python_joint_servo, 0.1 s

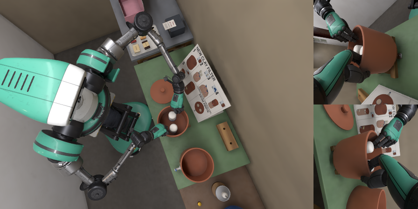R joints 47 33 -65 121 30 -63 -12, 437 31 156, 49 -10 -86, 20 98 1, 0, tips 17 41 124, 27 55 125, 10 56 125, -10 40 62, -21 39 56. L joints 104 72 -121 109 127 -33 -103, 473 213 151, 49 -9 -87, 19 98 0, 3, tips 15 -43 124, 23 -61 125, 6 -60 125, -10 -40 66, -21 -39 59. Torso joints 274. Base. Camera 501 -15 1191, -16 19 -97, 93 37 -9
right.servo_j([0.814, 0.578, -1.126, 2.106, 0.521, -1.104, -0.218])
right.gripper.move(0.000)
right.move_thumb(0.017, 0.041, 0.124)
right.move_index(0.027, 0.055, 0.125)
right.move_middle(0.010, 0.056, 0.125)
right.move_ring(-0.010, 0.040, 0.062)
right.move_little(-0.021, 0.039, 0.056)
left.servo_j([1.808, 1.260, -2.107, 1.904, 2.211, -0.570, -1.795])
left.gripper.move(0.003)
left.move_thumb(0.015, -0.043, 0.124)
left.move_index(0.023, -0.061, 0.125)
left.move_middle(0.006, -0.060, 0.125)
left.move_ring(-0.010, -0.040, 0.066)
left.move_little(-0.021, -0.039, 0.059)
torso.move(0.274)
base.move(0.000, 0.000, 0.000)

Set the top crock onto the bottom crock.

right.servo_j([0.813, 0.580, -1.128, 2.110, 0.522, -1.107, -0.217])
right.move_thumb(0.020, 0.073, 0.106)
right.move_index(0.020, 0.037, 0.117)
right.move_middle(0.004, 0.038, 0.116)
right.move_ring(-0.010, 0.040, 0.059)
right.move_little(-0.021, 0.039, 0.054)
left.servo_j([1.809, 1.261, -2.107, 1.906, 2.209, -0.570, -1.792])
left.gripper.move(0.000)
left.move_thumb(0.019, -0.073, 0.107)
left.move_index(0.021, -0.045, 0.119)
left.move_middle(0.005, -0.044, 0.117)
left.move_ring(-0.010, -0.040, 0.063)
left.move_little(-0.021, -0.039, 0.057)
